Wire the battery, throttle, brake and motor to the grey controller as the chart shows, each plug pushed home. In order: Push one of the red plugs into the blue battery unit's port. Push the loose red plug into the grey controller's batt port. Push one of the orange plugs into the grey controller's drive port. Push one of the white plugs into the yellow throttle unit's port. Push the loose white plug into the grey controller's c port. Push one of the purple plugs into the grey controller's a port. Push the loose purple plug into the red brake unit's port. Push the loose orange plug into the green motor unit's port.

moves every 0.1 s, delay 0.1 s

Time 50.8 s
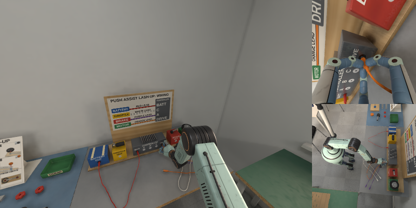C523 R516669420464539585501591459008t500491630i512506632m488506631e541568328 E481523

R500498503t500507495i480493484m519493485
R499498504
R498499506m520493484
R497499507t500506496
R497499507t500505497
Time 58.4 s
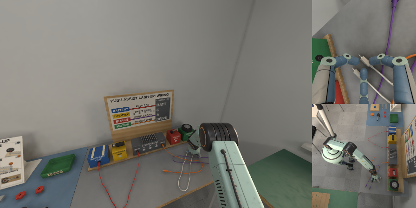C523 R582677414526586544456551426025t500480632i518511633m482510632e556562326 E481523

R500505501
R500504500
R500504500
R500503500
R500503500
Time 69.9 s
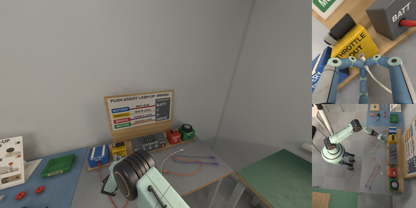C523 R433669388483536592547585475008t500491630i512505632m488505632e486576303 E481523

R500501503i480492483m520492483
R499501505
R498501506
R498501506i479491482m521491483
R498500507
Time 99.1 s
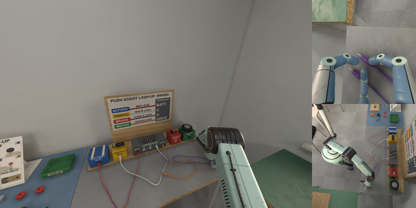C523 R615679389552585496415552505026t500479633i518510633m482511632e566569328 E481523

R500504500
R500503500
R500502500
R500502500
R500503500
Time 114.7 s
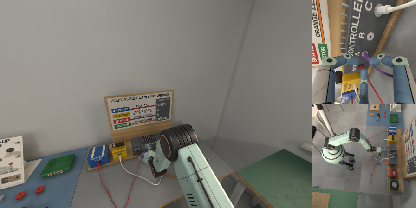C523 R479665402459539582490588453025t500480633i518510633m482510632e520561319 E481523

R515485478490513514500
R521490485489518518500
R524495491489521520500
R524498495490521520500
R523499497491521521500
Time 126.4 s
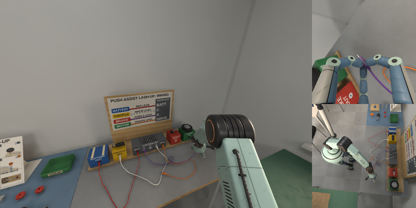C523 R585662403530585543436552443009t500489631i512506632m488505633e555547316 E481523

R475500509506473499500t500501500
R479501507506477499500
R482501508506480499500
R480502509508479497500
R475503511511475496500t500500501
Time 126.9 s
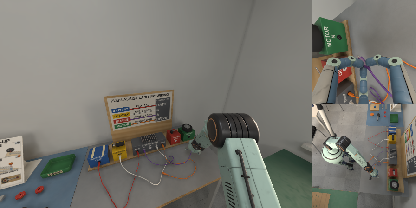C523 R571661408506579561470559425009t500490630i512506632m488506633e556546315 E481523

R472505515513473496500
R470507518514473496500
R474512520514476495500i487499491
R479517523514480496500
R486518521511487498500t500499500m513499491
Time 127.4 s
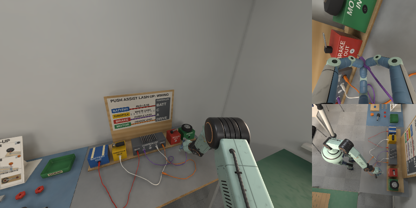C523 R557663416483565574506575434009t500490631i512506632m488506633e557554321 E481523

R492515517506493499500t500499501
R496510510
R498505505501499500500t500499501i489498493m512500493
R499502502t500498501i491499494m510500494
hold
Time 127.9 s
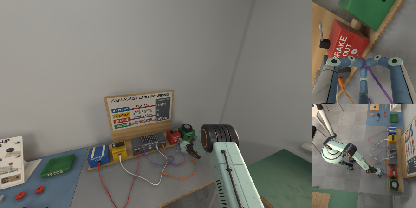C523 R551670425472556578519583447010t500489631i512507632m488506632e558565327 E481523

Ri490498494m510499494
Ri492498495m509499495
Ri494499496m507500496
hold
Rt500502499i496498498m504498498
hold
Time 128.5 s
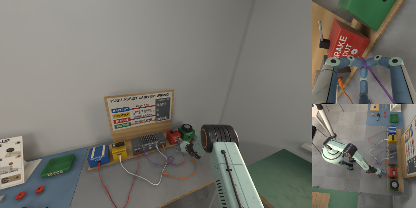C523 R551671425472556578519583447011t500487632i512507632m488506632e558565327 E481523

Rt500502498i495497497m505498497
R499500502t500500499i495499497m505499497
R498501504t500501499i494498496m506499496
R497501504i493498496m506498496
R496501504t500500501i495499497m504499497
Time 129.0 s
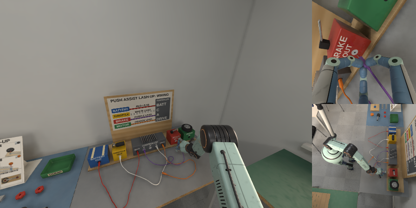C523 R550671426472556578519583447010t500489630i513506632m488505632e558566327 E481523

R496501505t500501500i494498497m505499497
R497501505i493498496m507499496
R497500505t500502499m507498496
R497501504
R497501503
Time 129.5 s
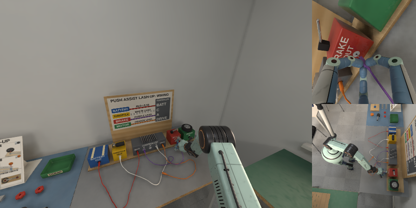C523 R549671429472556578519583447009t500489630i512506632m488505632e557567328 E481523

R498501503
R499501503
R499501503m508498495
R499500502
Rt500500501i492497495
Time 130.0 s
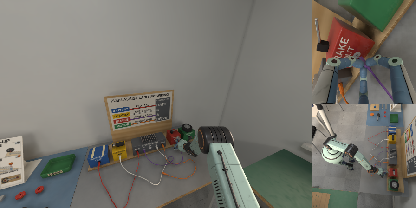C523 R548672430472556578519583447009t500490629i512506632m488506632e557568329 E481523

Ri491496494m509496494
Rt500501500i490495493m510496493
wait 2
R499498501505500502500m511496492
R500496500510500504500
R500496500512500504500
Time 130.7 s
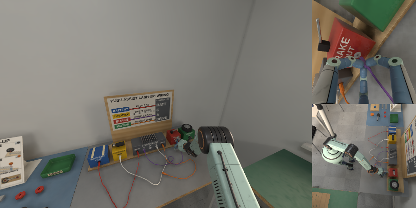C523 R548671430471554579518584450008t500490629i512506632m488506632e557569329 E481523

R500495500512500504500i489496493
R500497500508500502500t500499501i492498495m507498496
R500499500
Rt500501500
R500500501t500500499i493498497m506499497
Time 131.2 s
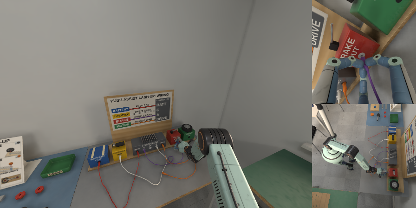C523 R548669430469539587514592463008t500490630i513505632m488505632e558571330 E481523

Rt500501499i492498496m507498496
Rt500499500i493498497m506499497
Rt500501500i492498495m507498496
Rt500504498i488495492m512496492
R500501501t500508494i482492486m517492486
R499501503t500509494i481492485m518492485
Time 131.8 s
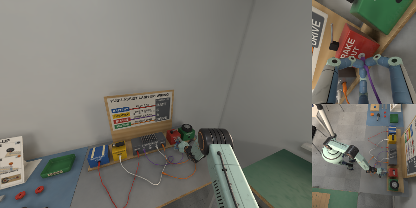C523 R548669430469539587514592463008t500491630i513505632m488505632e558572330 E481523

R498501504
R498500505
R498500506
R498500506t500508495
R497500507
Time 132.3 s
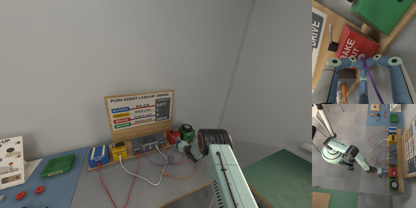C523 R547670432469539586514592463008t500491629i513505632m488505632e558573331 E481523

R496500508
R496500509
R496500510t500506497i481490484m518490485
R496500510
R496500508
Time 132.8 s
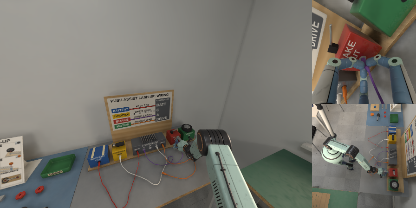C523 R547669434469539586514592463007t500492627i512506632m488506632e557573331 E481523

hold
hold
R499501501
hold
hold
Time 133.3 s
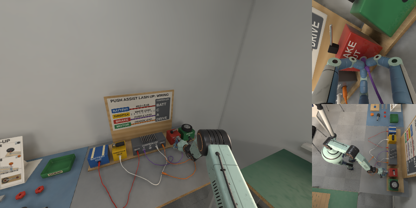C523 R547669434469539587514592463007t500492627i512506632m488506632e557573331 E481523

hold
hold
hold
R499501499
R500501497
Rt500507496i481491484
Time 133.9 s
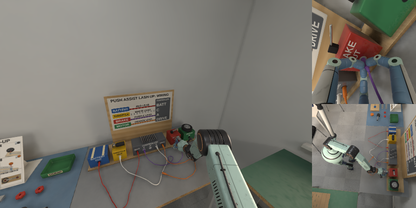C523 R547669434469539587514592463007t500492627i512506632m489506632e557573331 E481523

hold
R500500498
hold
R500500500
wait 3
Rt500506496i484492487m516493487
Rt500503498i493497495m507497495
Rt500499500i501500500m499500500
Rt500497500i502501500m498501500
Rt500495501i504503500m496503500
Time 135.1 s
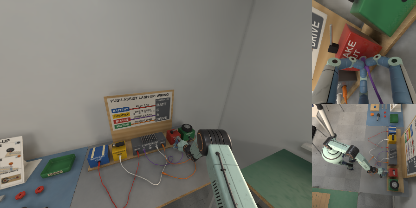C523 R547669433469539587514592463007t500492628i513505633m488505633e557573331 E481523

Rt500492502i505505500m494505500
Rt500492503
Rt500494503i502502500m497503500
Ri500501500
Rt500498502
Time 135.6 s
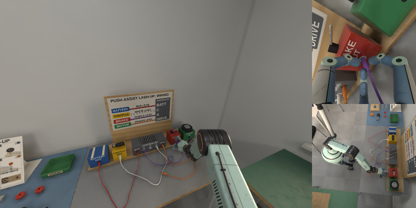C523 R547669433469539587514592463024t500482631i518510633m482510633e557573331 E481523

hold
R501498497
R502496493m501500500
R504492489499501501500
R505488485498501501500
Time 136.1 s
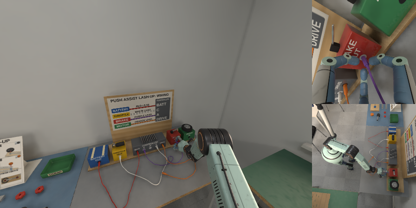C523 R547668431469539587514592463025t500480633i518510633m482510633e558572330 E481523

R508484478497501499500
R510480471495500499500
R502482463493496498500
R490487456490491496500
R480493455489486495500
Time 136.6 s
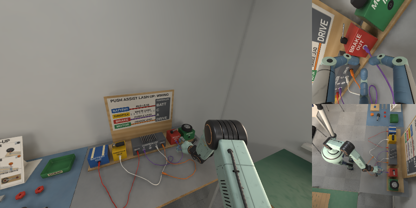C523 R550660417469546583515589457025t500480633i518511633m483510633e559557322 E481523

R473498455488483493500
R469501456488481491500
R467502457489479491500
R466503459490478490500
R465505459490477489500
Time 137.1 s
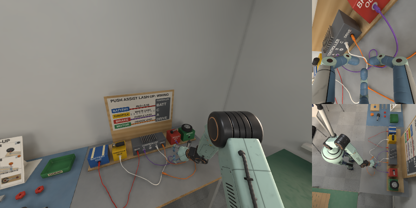C523 R534659390453568557545574450025t500480633i518511633m483510633e555543312 E481523

R465509459491477488500
R467512461492478489500
R474520469493482491500
R483527480493487494500
R491526491494493496500
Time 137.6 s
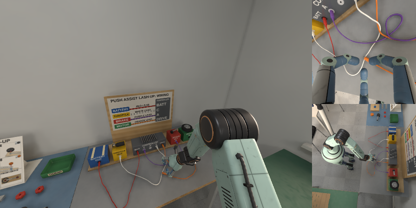C523 R518667370452583529574556463025t500480633i518511633m483510633e547539308 E481523

R497520498496497498500
R499513499
R500506500
hold
R500501500
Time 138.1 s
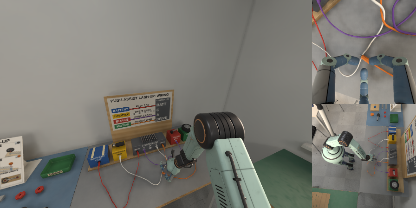C523 R516675368453585522577552464025t500480633i518511633m483510633e545545313 E481523

hold
hold
hold
R499500500500499500500
R498502501500497500500
R498504501500495500500
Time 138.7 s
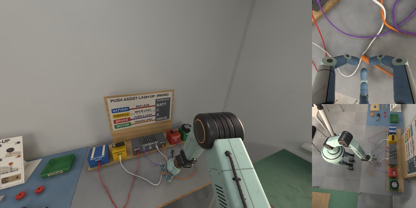C523 R516675368453585522578552465025t500480633i518511633m483510633e545545313 E481523

R498505501499495500500
R497505502500495500500
R497505501500495500500
R498505501500496500500
R499505501
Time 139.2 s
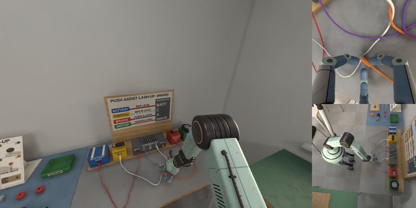C523 R515678368451586517581552472025t500480633i518511633m483510633e545548316 E481523

R499505500
R499505500
R500504500
R500503500
R500503500
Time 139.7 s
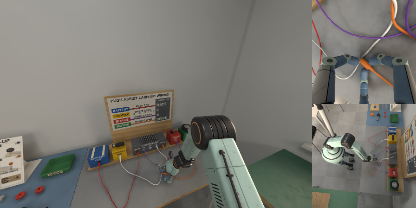C523 R514680369451586516581552473025t500480633i518510633m483510632e545550317 E481523

R500500500
Rm499501501
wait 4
Rt500505500i496498500m504498500
R500500500500499500500
Rt500505500i496497500m504498500
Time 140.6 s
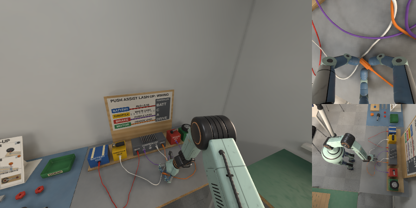C523 R514680369451586517581552473024t500480633i518510632m483510632e545550318 E481523

Rt500504500i496497500m504497500
Rt500499500i496497500m504497500
Ri495498500m504497500
Rt500501499i498500499m502500499
Rt500504498i496499496m504499496
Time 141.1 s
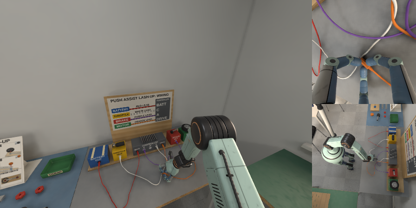C523 R514680369451586516581552474013t500484633i513506634m488506633e545550318 E481523

Rt500505497i494498495m506498495
hold
Rt500502499
R500499500t500501501
R500496500t500501500i492497495m508498495
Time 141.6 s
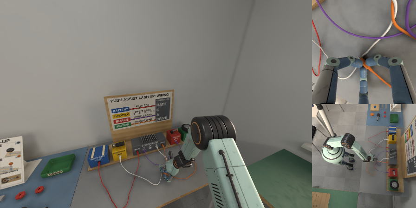C523 R514680369451586516581552474010t500488630i513506633m488506632e545550318 E481523

R500492500501500500500
R500485500502500500500
R502479501503501500500
R509473507504504501500m509498495
R518471513504508502500i491498495
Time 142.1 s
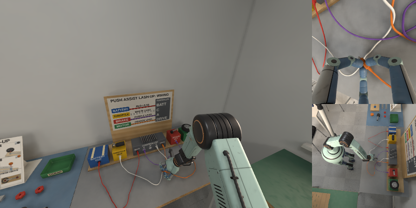C523 R515674369451585519581553475009t500489630i512506633m488505632e545545314 E481523

R530477522504512502500t500500501m509499495
R539485530504515503500
R543490534503518504500i491498494
R544494534502518504500t500501500i490498494m510499494
R544497533503518504500i489498493m511498493
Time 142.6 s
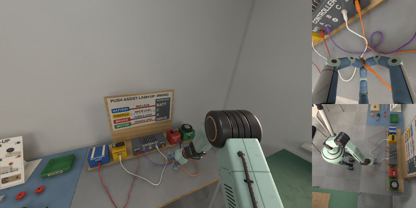C523 R532663383453581537570559460009t500489631i513506633m488505633e553541310 E481523

R544498533503518505500t500502499i488497492m512498492
R544499533503518506500
R544499534504517506500
R543500534505516505500m513498492
R543501535505516505500t500501500i487497491
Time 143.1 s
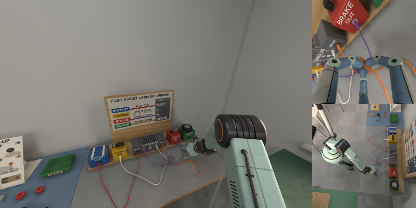C523 R556661402460574555547567443009t500490630i512506633m488505632e563548315 E481523

R543502536506515505500
R541503536507513505500i488497492
R540505539507512505500t500500501m513499492
R535508539507510504500
R523513536507507502500
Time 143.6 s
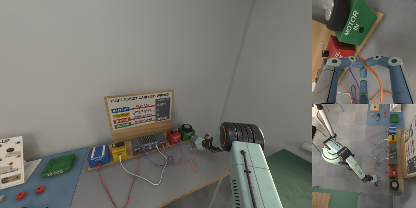C523 R579662423470564571524577441009t500490630i512506633m488505633e573561322 E481523

R511516532506504501500i487498491
R501515523505501501500
R497512515
R497507508502499499500t500498502i489498492m512500493
R498503504t500497502i490499493m511500493
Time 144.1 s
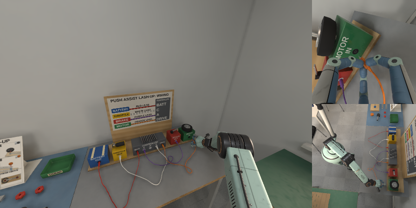C523 R585669438472557577518582446009t500490630i512506633m488505633e577577329 E481523

Rt500497502m510500494
Ri489498493m511499493
hold
Rm510499494
hold
Rt500501500
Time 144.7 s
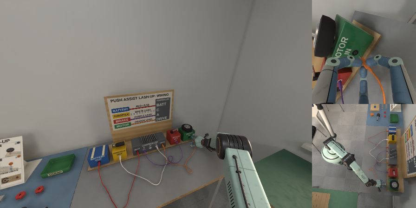C523 R585670439472556578519583447011t500487632i513507633m488505632e577578329 E481523

hold
hold
hold
R498500502
R496501505
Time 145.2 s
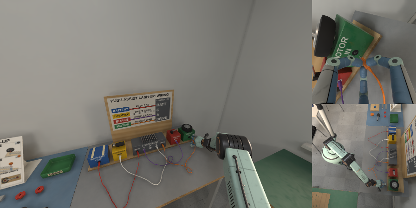C523 R585670439472556578519583447011t500488632i512507633m488506632e577578329 E481523

R495501506
R495501507
R495501507
R495501505
R496501505
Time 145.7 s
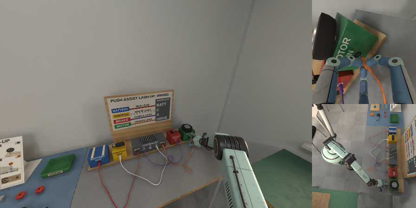C523 R582671442472556578519583447010t500488632i512507633m488506632e576581330 E481523

R497501504
R498501503
R498501503m510500494
R499501503
R499500502
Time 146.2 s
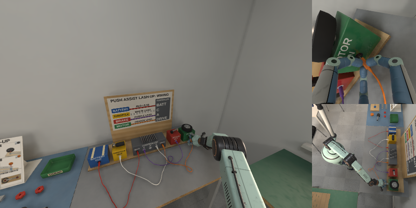C523 R581671444472556578519583447010t500488632i512507633m488506632e575583331 E481523

Ri490498494
hold
R500500501
hold
Rt500500499i490497493
Rt500501499i489496493m512498493
Rt500502499i488496492m513498492
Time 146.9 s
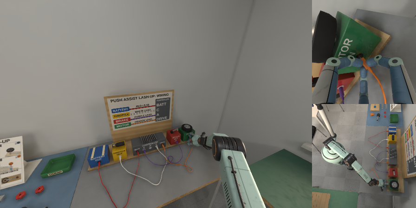C523 R580671445472556578519583447010t500488632i512508633m488506632e575583331 E481523

Rt500504497i490494493m510495493
R500500500501500501500
R500499500505500502500
R501497501509500503500t500501500m511496493
R502496501512500504500m511497493
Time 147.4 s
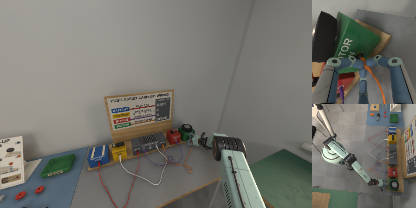C523 R581671445471553580518585450008t500491629i512507632m487505632e575583331 E481523

R503496500512500504500i490495493m512498493
R503498501507500503500t500499501i491497494m510499494
R501499501503500501500
Rt500501499i491497494m509497494
Ri490496494m510497494
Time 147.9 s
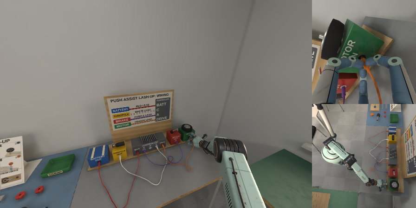C523 R581669445469540586513592463008t500491630i512505632m488505632e577586331 E481523

R500500500i490496493m510497493
hold
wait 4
R499499501t500499501i493498496m507498496
hold
Ri492498495m508498495
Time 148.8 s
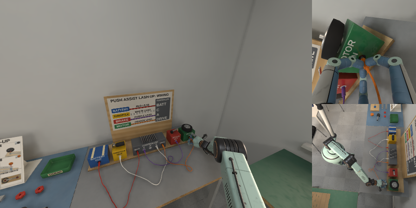C523 R581669445469539587513592463008t500491629i512505632m487504632e577586332 E481523

Rt500501499i491497494m509498494
Rt500502499i490497494m510497494
R500500500t500502499
Rt500502499
Ri490496494
hold
Rm511497493
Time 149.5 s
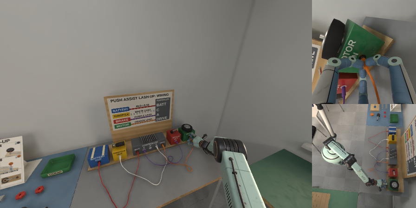C523 R581669445469539587513592463008t500491630i512505632m487504632e577586331 E481523

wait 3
R499500501
hold
hold
R500500501t500504497i487495490m514495490
R500501502t500508494i482492485m519492485
R500501503i481492485
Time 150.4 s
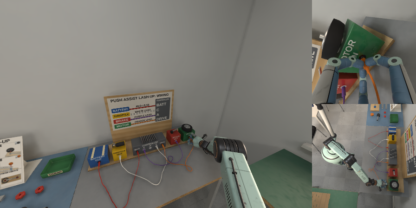C523 R581669445469539587513592463008t500491630i512505632m487504632e577586332 E481523

R499501504
R498500506
R498500507i481491484m519492484
R498499507t500506496m520492484
R497499508
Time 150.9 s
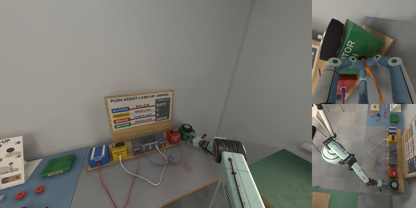C523 R581670446469539587513592463007t500492628i512506632m487505632e577587332 E481523

R497499510
R496499510t500504500i482489484
R496499510
Rt500504500i482490484m519491484
R500501501500500500500
